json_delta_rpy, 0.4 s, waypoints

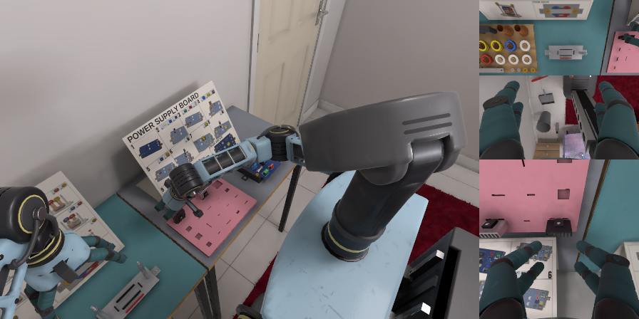R 520 -7 85, 42 1 -91, -1 100 0, 49, tips 19 -33 131, 19 32 131, -19 32 131, -19 -32 131. L 383 283 319, 0 0 -100, 0 -100 0, 112, tips 19 66 131, 19 -66 131, -19 -66 131, -19 66 131. Base. Camera 70 247 814, 41 -55 -73, -79 -61 2

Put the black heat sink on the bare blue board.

{"right": {"position": {"x": 0.8, "y": -1.0, "z": -28.5}, "thumb": {"thumb_x": 0.0, "thumb_y": -0.4, "thumb_z": -0.1}, "index": {"index_x": 0.0, "index_y": 0.3, "index_z": 0.0}, "middle": {"middle_x": 0.0, "middle_y": 0.3, "middle_z": 0.0}, "ring": {"ring_x": 0.0, "ring_y": -0.3, "ring_z": 0.0}}, "left": {"position": {"x": 0.1, "y": 0.0, "z": 0.0}}, "base": {"forward": 0.1, "left": -0.2, "turn_left": 0.0}}
